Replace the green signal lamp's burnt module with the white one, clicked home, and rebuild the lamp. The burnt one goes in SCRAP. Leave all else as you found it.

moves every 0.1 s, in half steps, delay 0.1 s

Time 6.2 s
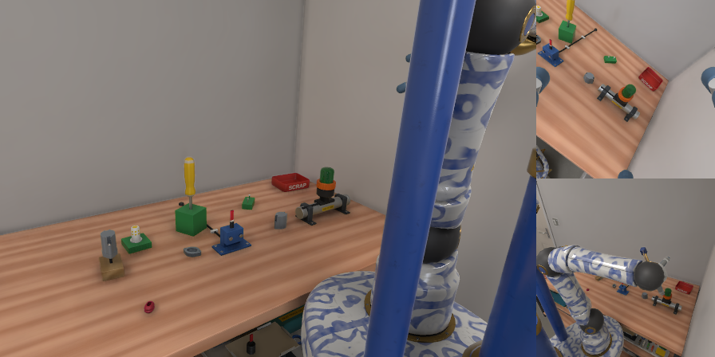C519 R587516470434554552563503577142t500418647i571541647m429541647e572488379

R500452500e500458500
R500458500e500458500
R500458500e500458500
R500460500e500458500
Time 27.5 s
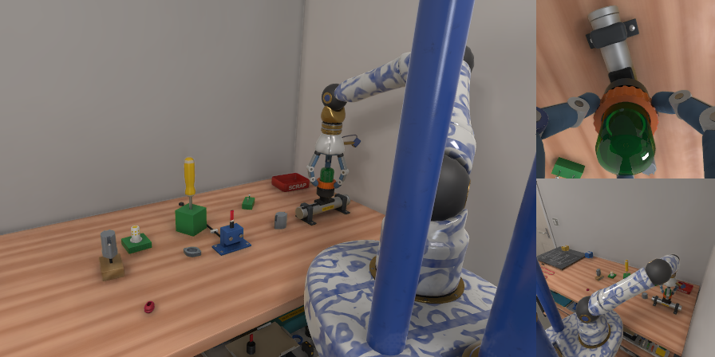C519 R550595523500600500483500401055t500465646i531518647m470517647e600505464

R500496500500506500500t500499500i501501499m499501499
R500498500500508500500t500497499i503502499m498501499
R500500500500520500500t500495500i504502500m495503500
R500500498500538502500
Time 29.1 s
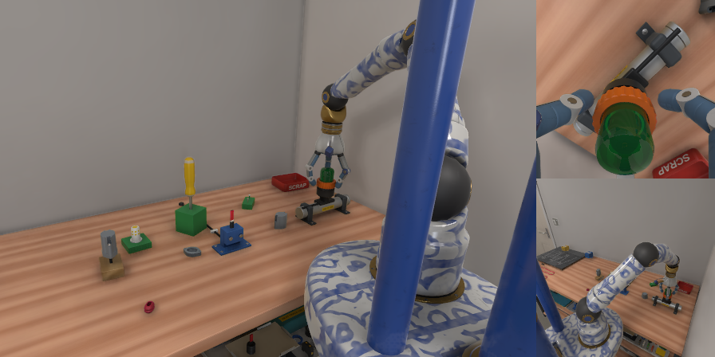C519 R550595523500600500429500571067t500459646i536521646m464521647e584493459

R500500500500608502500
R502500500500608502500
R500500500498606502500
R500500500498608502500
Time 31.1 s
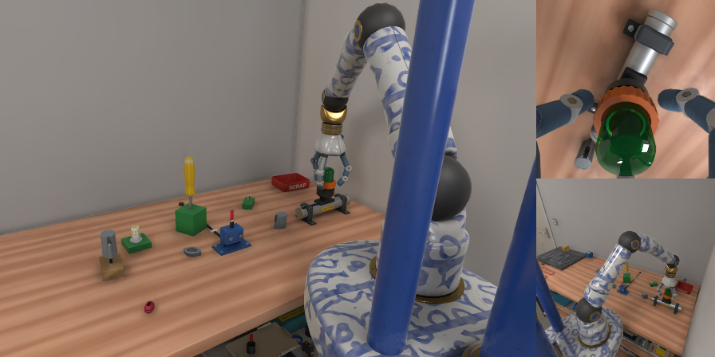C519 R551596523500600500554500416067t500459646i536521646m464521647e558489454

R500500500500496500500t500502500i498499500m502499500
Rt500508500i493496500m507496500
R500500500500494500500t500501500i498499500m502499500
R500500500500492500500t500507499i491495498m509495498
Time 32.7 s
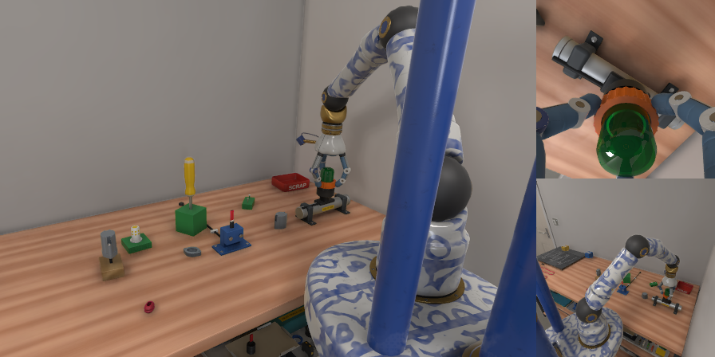C519 R551596523500600500570500572052t500467646i529518646m470516646e571490456

R498496500500392500500
R500496500502392500500i481487492m521490492
R500496500502392500500e534508506
R498496500500394498500
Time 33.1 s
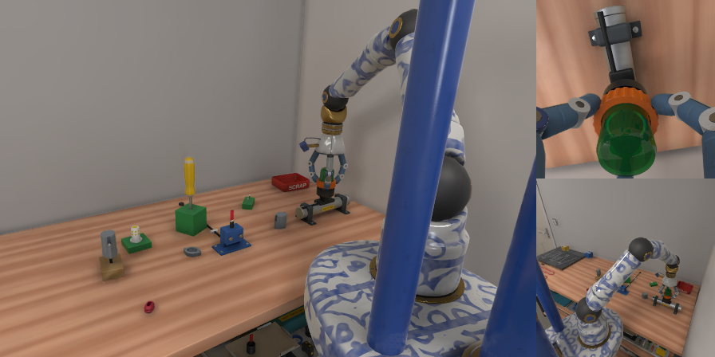C519 R551596523500600500497500600052t500467646i529518646m470516646e577491458

R498496500500394498500
R498496500500392500500
R500494498500392500500i481488492m522491492
R500494498502392500500e534512506
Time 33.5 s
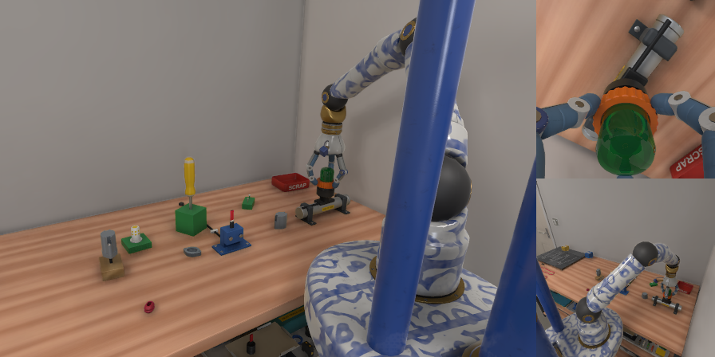C519 R551596523500600499427500569052t500466646i529517646m470516646e583493459

R500494498502392500500
R500494500500392500500
R500494498500394498500
R500494498502394500500
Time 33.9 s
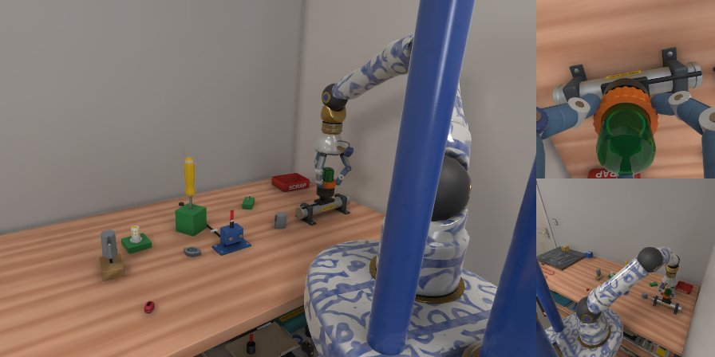C519 R551595523500600499400500496052t500466646i530517646m471516646e589497461

R500494498502392500500
R500494498500392500500e530522508
R500494498500392498500
R500494498502396498500
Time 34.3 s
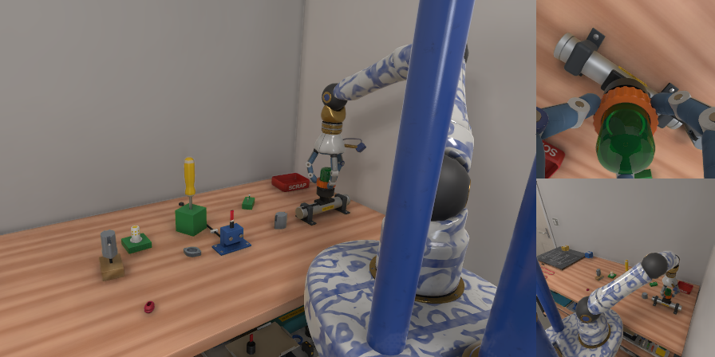C519 R551595523500600499432499426052t500466646i530517646m471517646e595500463

R500494498502414500500
R502492500500438500500
R502494500500466500500
hold
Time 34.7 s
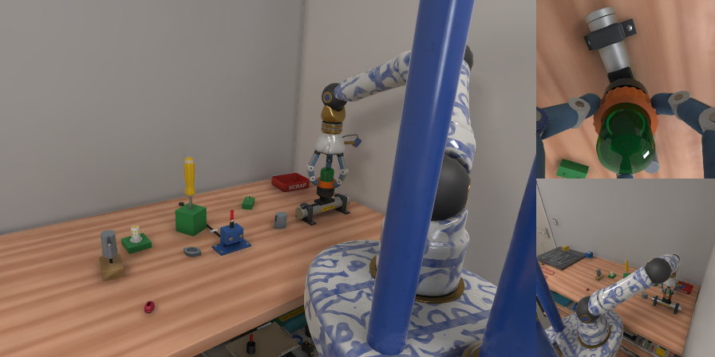C519 R551595523500600499482499402052t500466646i530518646m471517646e599504464

hold
R500498500500500500500
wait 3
R500500500
hold
hold
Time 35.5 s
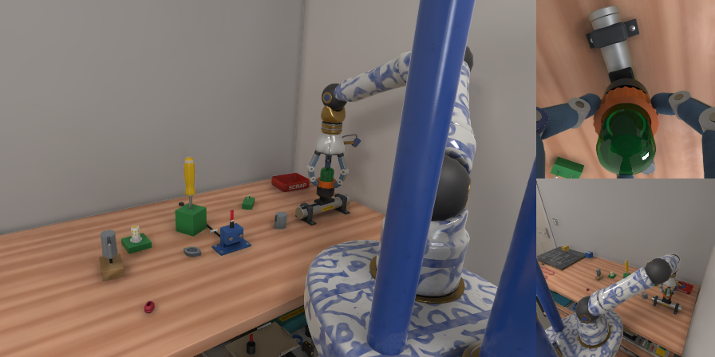C519 R550596523500600500484500401052t500466646i530517646m471517646e599505464

hold
R500498500t500513496i480489493m521491492
R502496500500502500500t500506498i490495497m510496497
R502492498500504500500t500499500i500500501m500500501
R502492498502506500500i501500500m499500500
R500494500502506500500t500499500i501501500m499501500
R500498500500506500500t500499500i501501499m499501499
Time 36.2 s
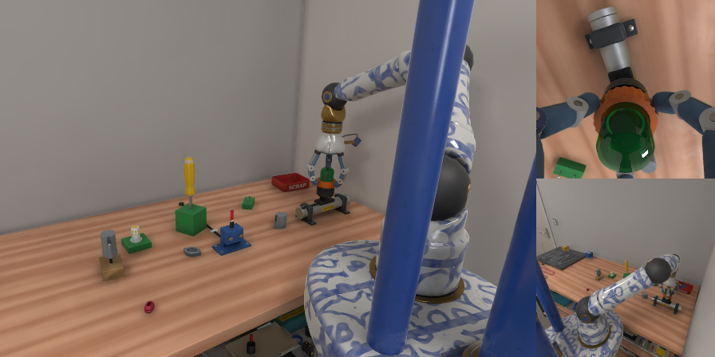C519 R551595523500600500482500402056t500464646i531518647m469518647e599504464

R500500500500506500500t500497499i503502499m498501499
R500500500500518500500t500495500i504502500m495502500
R500498500500538500500m496502500
R500498500500566502500
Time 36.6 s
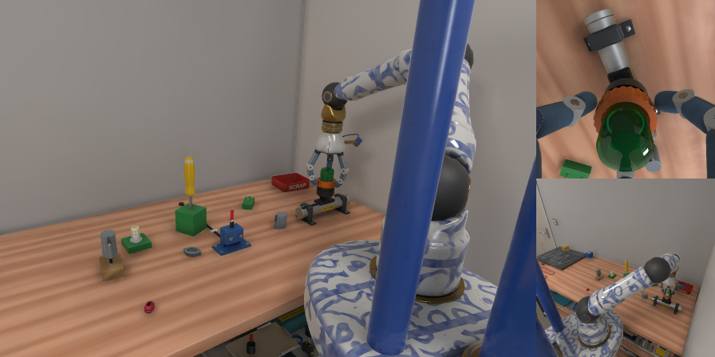C519 R551595523500600500474500403061t500461646i534520646m467519646e598503463

R500500498500588502500t500499501
R500500498498598502500
R500500500498604500500e476484495
R500500502500604500500
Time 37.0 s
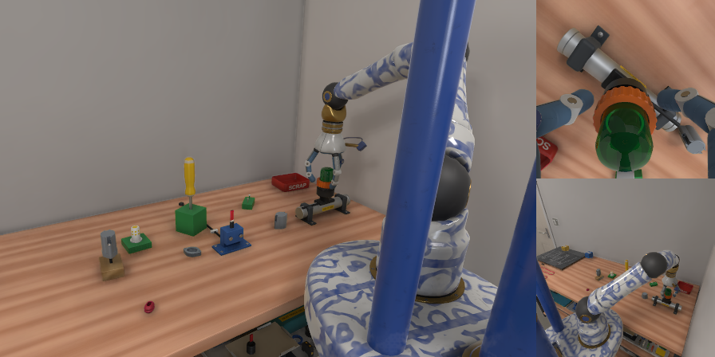C519 R551595523500600500425500434066t500459647i536520647m464520647e594499462

R500500500500602500500
R498500500500602502500
R498500500498602502500
R500500500498602502500
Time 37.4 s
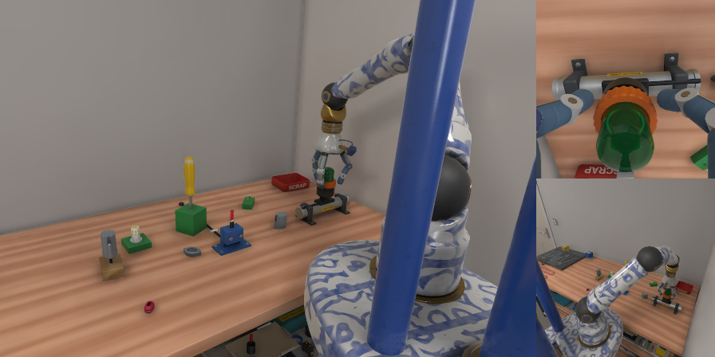C519 R551595523500600500400500504066t500459647i536520647m464521647e588496460

R500500500500602500500e478488493
R500500500500602500500
R502500500498602500500
R500500500498602502500
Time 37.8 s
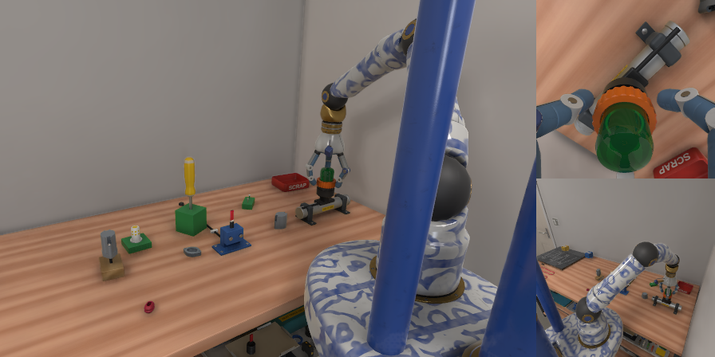C519 R551595523500600500430500571066t500459647i536520647m464521647e583493459

R500500500500602502500
R500500498500602500500
R500500498500602500500
R500500500500602500500
